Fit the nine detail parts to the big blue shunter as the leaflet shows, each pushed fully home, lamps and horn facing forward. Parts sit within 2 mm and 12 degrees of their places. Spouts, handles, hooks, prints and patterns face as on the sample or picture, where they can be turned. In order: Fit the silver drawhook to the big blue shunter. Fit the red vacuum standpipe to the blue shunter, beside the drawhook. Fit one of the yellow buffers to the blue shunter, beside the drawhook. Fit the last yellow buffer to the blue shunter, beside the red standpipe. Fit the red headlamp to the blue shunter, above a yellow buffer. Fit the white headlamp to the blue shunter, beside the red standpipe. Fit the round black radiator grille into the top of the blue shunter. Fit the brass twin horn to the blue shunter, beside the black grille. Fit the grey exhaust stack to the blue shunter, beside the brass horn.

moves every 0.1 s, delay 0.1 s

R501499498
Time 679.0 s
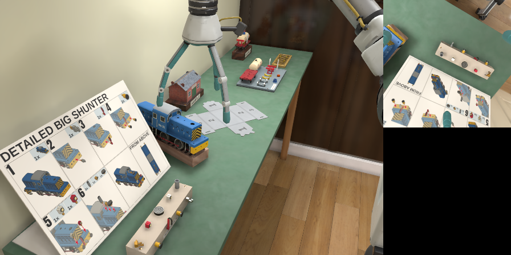C531 R506591430500600500455500411175t500404700i583548700m417548700e578519482

R500499500t500506500i495497500m505497500
R499500503t500512500i490494500m510494500
R497502509500501500500t500511500i490494500m510494500
R494504514t500511500i491495500m509495500
R492506521500502501500t500511500i490495500m510495500
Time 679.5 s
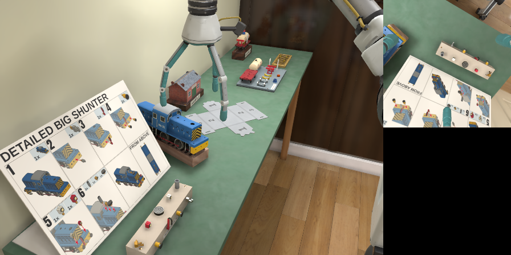C531 R505591431500600500455500411156t500416700i573542700m427542700e578519482

R489507527499502501500t500511500i491495500m509495500
R488508533499503501500t500511500i491495500m509495500
R486510537499503501500t500511500i491494500m509494500
R485511539500504501500t500503500i499499500m501499500
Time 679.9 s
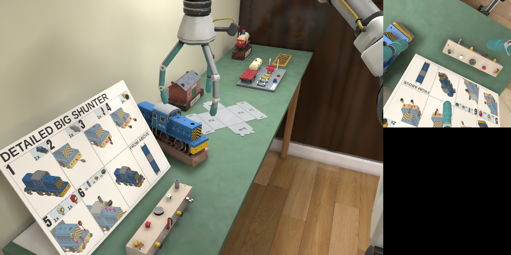C531 R502594439499600499453498412128t500430700i561536700m439536700e579522485

R485511539500504501500t500508500i490494500m510494500
R485510539499504501500t500502500i498499500m502499500
R486510539t500503500i497498500m503498500
R485511539499503501500t500508500i491495500m509495500
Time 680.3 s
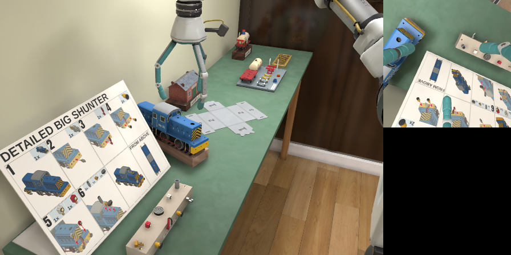C531 R497597452498600498449497414108t500440700i552530700m448530700e580527488

R485511539500503501500t500501500i499500500m501500500
R485511539500504501500
R485510540500504501500
R485510540499504501500e496510503
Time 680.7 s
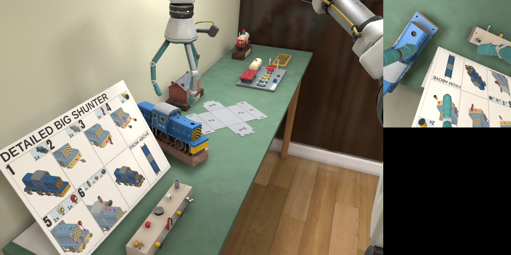C531 R492601464498600496446496416105t500441700i551530700m449530700e580531490

R485510539499503501500
R485510539499503501500
R485511539500503501500
R485511539500503502500
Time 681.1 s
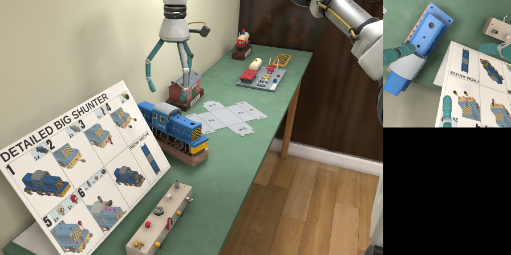C531 R487605477497600495443494418108t500440700i552530700m448530700e578534490

R485512539500503502500
R486515536500503502500
R487519533500504501500
R490524527500504501500
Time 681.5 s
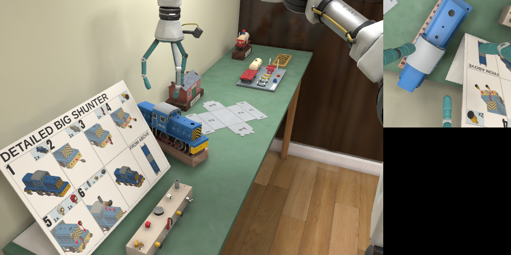C531 R482609490495600494441492420108t500440700i552530700m448530700e575538490

R492529521
R495529515500503501500
R497528509
R499523504500502501500
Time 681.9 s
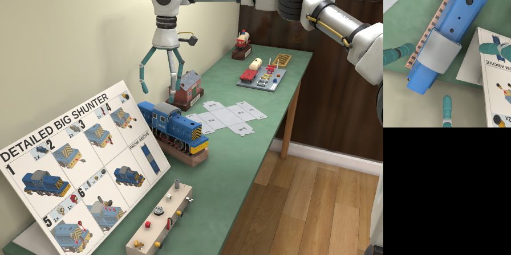C531 R478618498495600494438492422108t500440700i552530700m448530700e571544491

R501517500
R501510499
R501505498
hold
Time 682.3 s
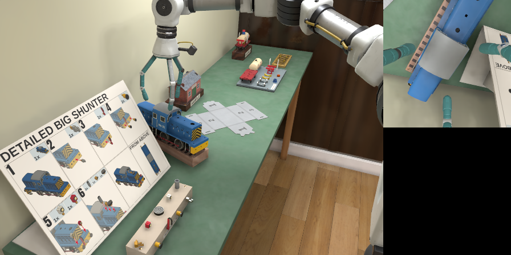C531 R478624500494600493436491423108t500440700i552530700m448530700e572547492

hold
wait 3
R501497497
hold
R501497497
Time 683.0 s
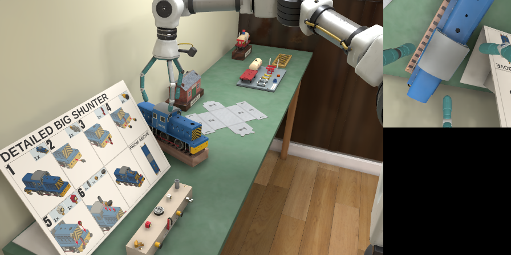C531 R478625499494600494436491423108t500440700i552530700m448530700e572547492

hold
hold
R501505498
R500512497
R501523497
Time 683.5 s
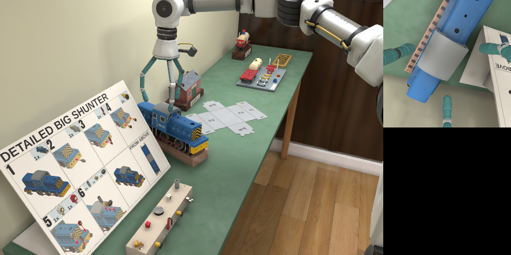C531 R478625499494600494436491423108t500440700i552530700m448530700e572547492

R500530498499501500500
R501531498
R501528498
R501521498500500500500
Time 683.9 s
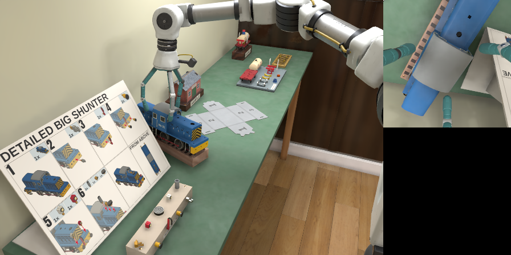C531 R478634499494600493436490424108t500440700i552530700m448530700e571551492

R501516498
R501509499
R501505498
hold
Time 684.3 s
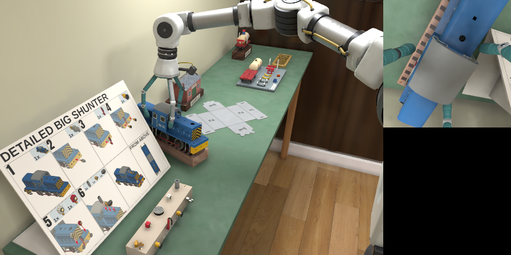C531 R478640499494600493436490424108t500440700i552530700m448530700e571554493

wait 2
Rt500502500i499499500m501499500
Rt500504500i497498500m503498500
Rt500504500
Rt500504500i496498500m504498500
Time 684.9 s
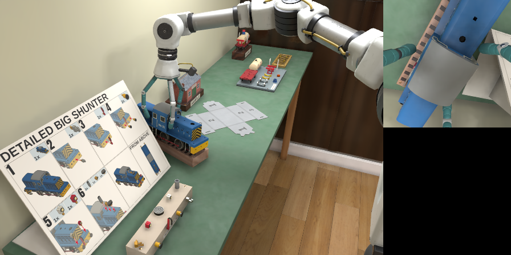C531 R478640499494600493436490424104t500442700i551529700m449530700e571554493

Rt500504500i496498500m504498500
Rt500504500i496498500m504498500
Rt500505500i496498500m504498500
Rt500505500i496497500m504497500
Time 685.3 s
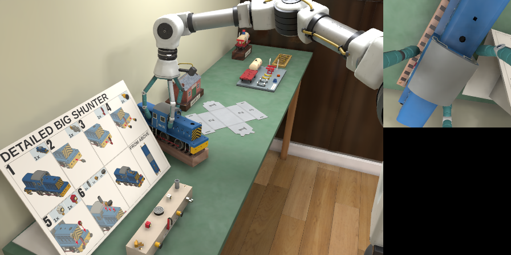C531 R478640499494600493436490424093t500448700i546527700m454527700e571554493

Rt500505500i496497500m504497500
Rt500505500i496497500m504497500
Rt500500499i496498500m504498500
Ri496498500m504498500
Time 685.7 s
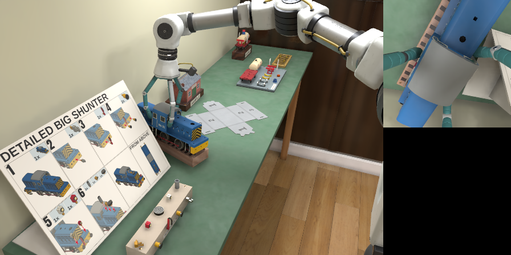C531 R478640499494600493436490424082t500453700i541523700m459524700e571554493

Ri496498500m504497500
Ri496497499m500500499
Rt500505500i494496499m506497499
Rt500517498i481489496m521489496
R500498499t500528496i468482492m534481492
Rt500530494i464479489m537479489
hold
hold
hold
Ri464480490
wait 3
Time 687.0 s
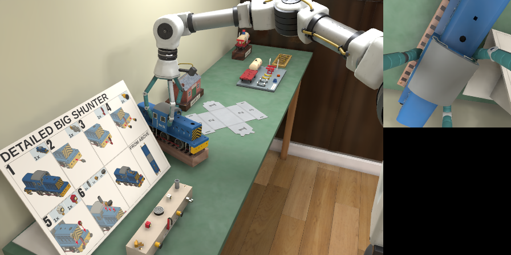C531 R478640499494600493436491424075t500454699i537521699m463522699e571554493

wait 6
R500494498
R500491498
R500488497
R501485497
R503482497502501499500
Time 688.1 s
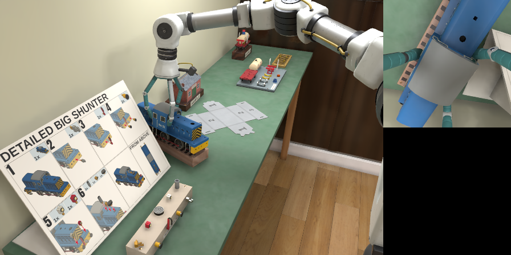C531 R478640499494600493436491424075t500454699i537521699m463522699e571554493

R506481496503502498500
R510484495505503496500
R512483494506504494500e494487494
Re494488494
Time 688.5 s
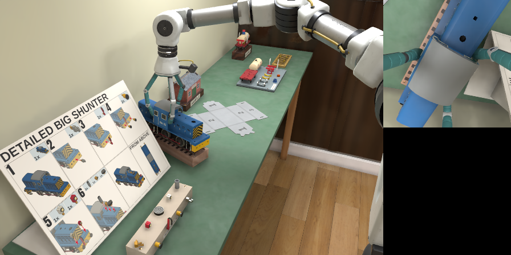C531 R480637499496600496434494425075t500454699i537522700m463522699e572552493

R506487497504502496500
hold
R502492498
hold
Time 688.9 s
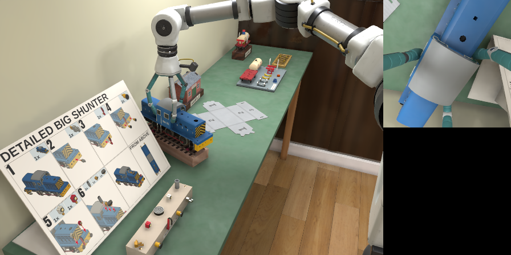C531 R482636498500600500433500426075t500455699i537522700m463522699e571548492

hold
hold
hold
R502492497
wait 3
R502494497
